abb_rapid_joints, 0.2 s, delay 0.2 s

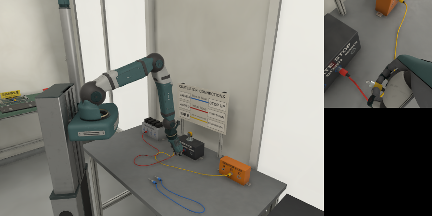R joints -25 64 108 -5 87, 472 234 893, -13 61 -79, 51 -64 -58, 2, tips 18 34 106, 18 57 108, 7 45 63. Torso joints 869. Base. Camera 276 -1020 1625, 9 94 -33, 100 -10 -1
MoveAbsJ [-25.4,64.4,107.8,-5.3,86.6], vmax, fine, tool0;
g_MoveTo 2.2;
Set_thumb [18.3,33.7,106.4];
Set_index [18.4,57.2,107.7];
Set_middle [6.7,44.6,63.0];
Set_torso [868.5];
Set_base [0.0,0.0,0.0];

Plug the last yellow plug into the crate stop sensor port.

MoveAbsJ [-22.3,73.3,89.6,7.8,93.1], vmax, fine, tool0;
g_MoveTo 0.0;
Set_thumb [18.3,42.7,102.1];
Set_index [19.9,47.8,102.5];
Set_middle [6.7,44.6,62.9];
